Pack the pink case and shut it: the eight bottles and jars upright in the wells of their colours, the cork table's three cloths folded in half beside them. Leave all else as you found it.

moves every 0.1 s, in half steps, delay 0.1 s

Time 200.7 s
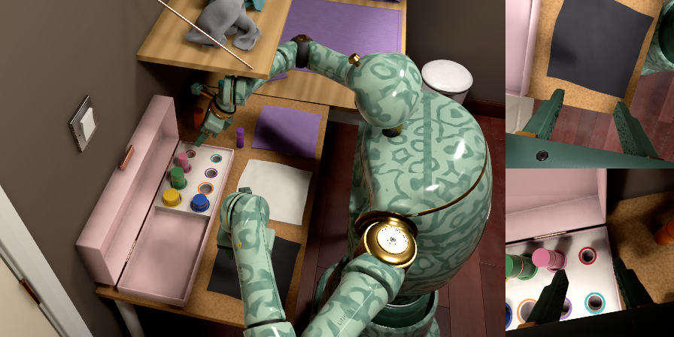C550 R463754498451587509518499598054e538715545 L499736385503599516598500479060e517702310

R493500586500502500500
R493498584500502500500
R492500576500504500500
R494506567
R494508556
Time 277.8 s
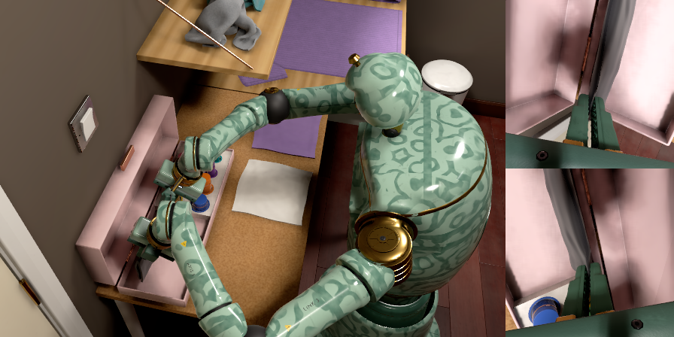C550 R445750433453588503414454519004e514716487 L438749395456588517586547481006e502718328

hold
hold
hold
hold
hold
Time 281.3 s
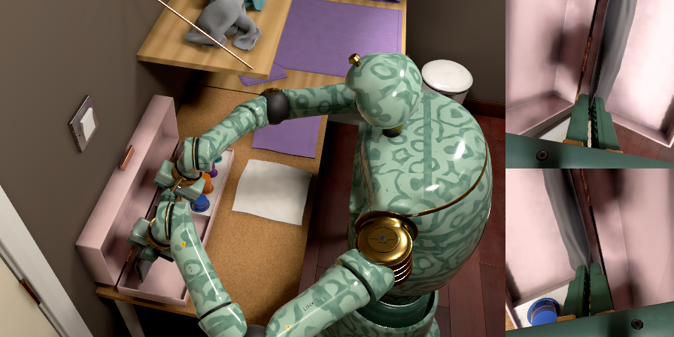C550 R444751433453588503413453519004e515716486 L437751395456588517586547481006e501719328

R488522502 L488522502
R492524502 L494524502
R504524501 L504524501500498500500
R516524497500500500500 L514522498
R522522495 L522522495
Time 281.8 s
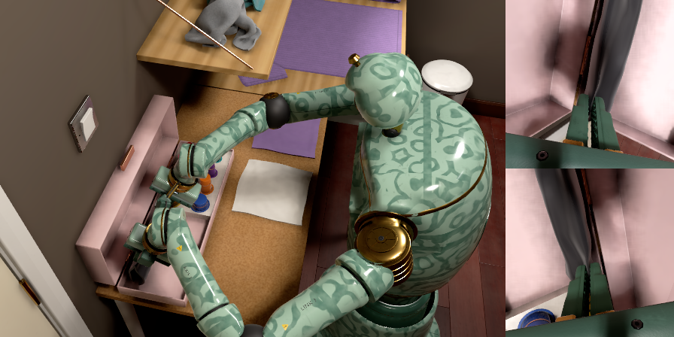C550 R443758433453588503414453518004e515720486 L435758396456588516587546482006e502722329

R522520495 L524522495
R522520495499500498500 L522520495
R522520495 L522520495499500498500
R524520497 L524520495
R524520497 L524522495499500498500
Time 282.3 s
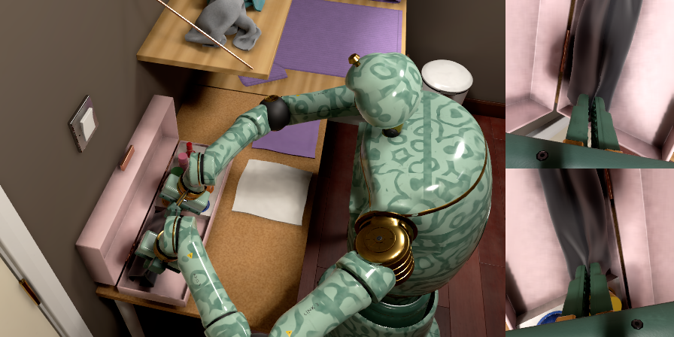C550 R447763432454589503413454519004e516724488 L441763395456588516587546482006e504724326

R522520495499500498500 L524520495
R522522495 L522520495499500498500
R524522495501500496500 L522522495499500496500
R522520495 L522522495499500496500
R522518495499500496500 L524520495499500496500
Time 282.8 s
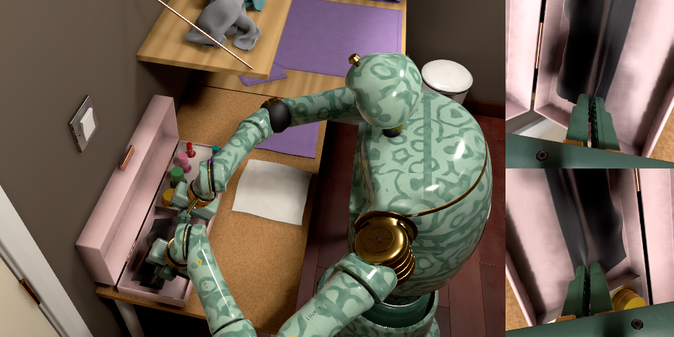C550 R453769431455589503412456519004e517728490 L446769393458589516588544482006e507726323

R522518497 L524518497
R522516497499500498500 L520514498499500496500
R518512497501500497500 L518512497
R516508497499500496500 L515508495
R514506498 L514506498501500497500
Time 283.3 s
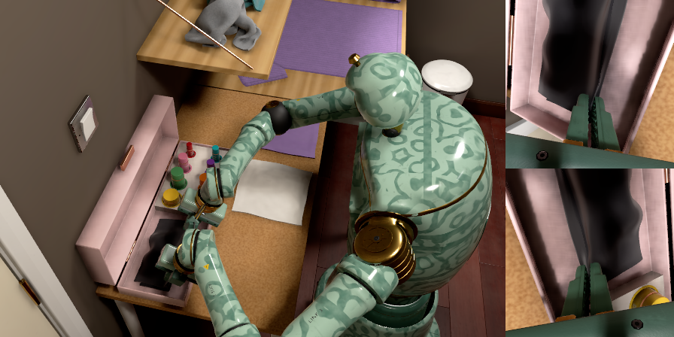C550 R459774430458590502411458519004e518731491 L452774392461591515589542481006e509727321

hold
L502502499
hold
hold
hold
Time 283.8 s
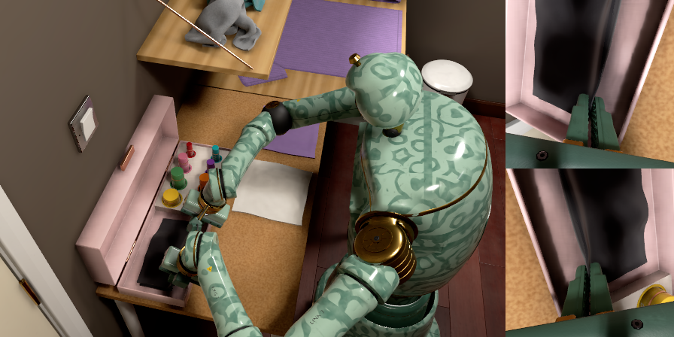C550 R461774430459591502411459519004e518731491 L454774392462591515589541481006e510727320

hold
hold
hold
hold
hold
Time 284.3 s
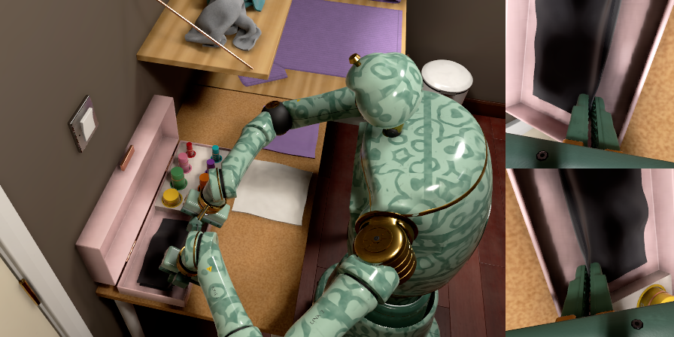C550 R461774430459591502411459519004e518731491 L454774392462591515589541481006e510727320

hold
hold
hold
hold
hold
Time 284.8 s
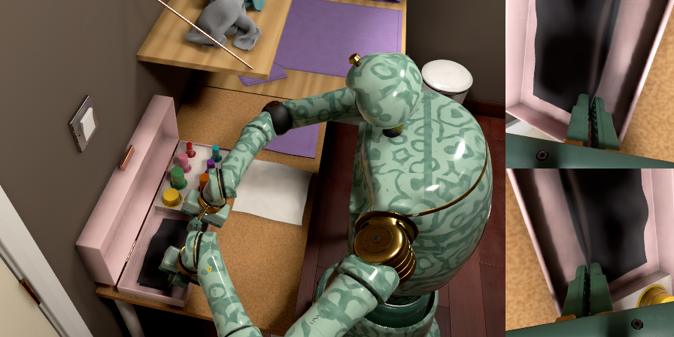C550 R461774430459591502411459519004e518731491 L454774392462591515589541481006e510727320

hold
hold
hold
hold
R498500501500500500514 L500500500500500500512
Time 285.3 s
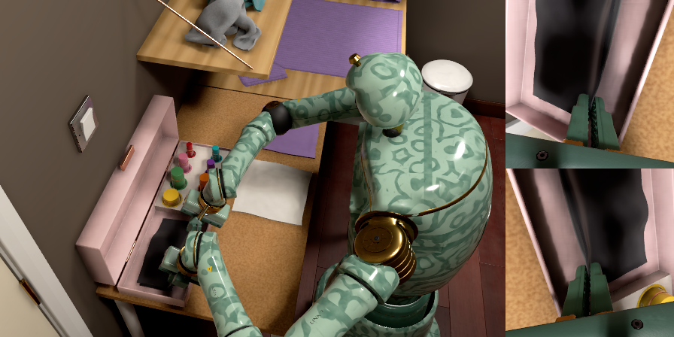C550 R461774430459591502411459519004e518731491 L454774392462591515589541481006e510727320

hold
hold
hold
hold
hold
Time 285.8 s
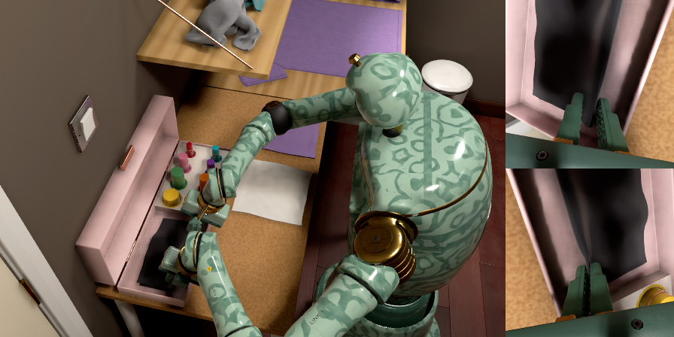C550 R461774430459591501411459519004e518731491 L454774392462591515589541481018e510727320

hold
hold
hold
hold
R504494499 L504494499
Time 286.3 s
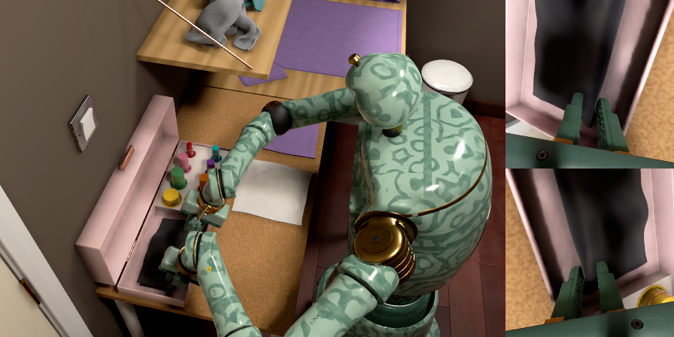C550 R460775430459591502411459519018e518731491 L453774392462591515589541481018e510727320

R512486498 L510486499498502501500
R520474496501500497500 L518474497497502499500
R530464495500500494500 L530464495498500494500
R539452492498500488500 L539454492498500488500
R548444491497502482500 L546444492497500482500
